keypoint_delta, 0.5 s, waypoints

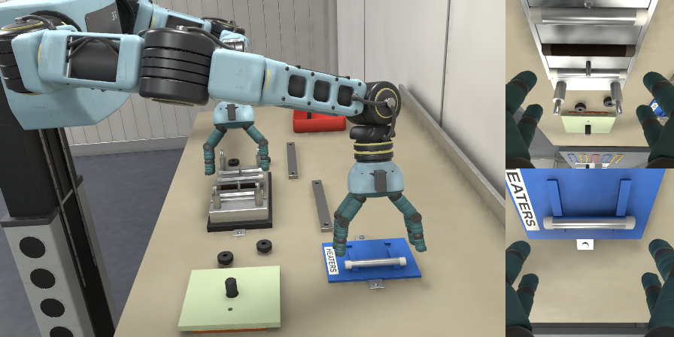R 157 464 675, -1 96 -29, 100 0 -2, 108, tips 18 -62 131, 19 62 131, -19 62 131, -19 -62 131. L -71 428 930, -1 91 -41, 100 0 -2, 96, tips 19 56 131, 19 -56 131, -19 -57 131, -19 57 131. Base. Camera 530, -4 42 91, 100 9 0

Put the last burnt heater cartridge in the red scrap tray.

R500500501t500499501i500500500m500500500r500500500 L499501501504500498495500500t500500500i500500500m500500500r500500500 B500500500
